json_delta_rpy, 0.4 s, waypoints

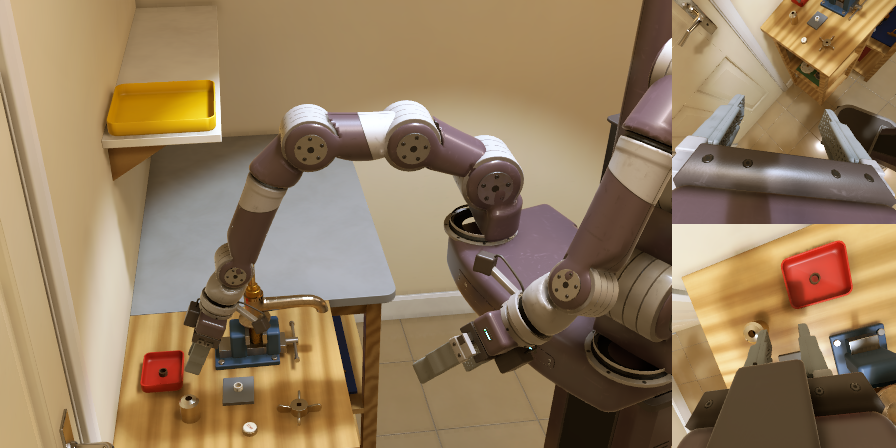R 554 -357 872, 36 -12 -93, -41 -91 -4, 36. L 321 119 1150, 46 -49 -74, -89 -29 -36, 94. Base. Camera 809 804 1871, -36 -77 -52, -91 42 0

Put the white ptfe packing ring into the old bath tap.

{"right": {"position": {"x": -70.1, "y": 21.0, "z": -21.0}, "rotation": {"roll": -1.1, "pitch": 3.0, "yaw": 4.2}}, "left": {"position": {"x": -0.5, "y": -0.6, "z": 0.3}, "rotation": {"roll": 0.0, "pitch": -0.1, "yaw": 0.0}}, "base": {"forward": -0.2, "left": -0.1, "turn_left": 0.0}}
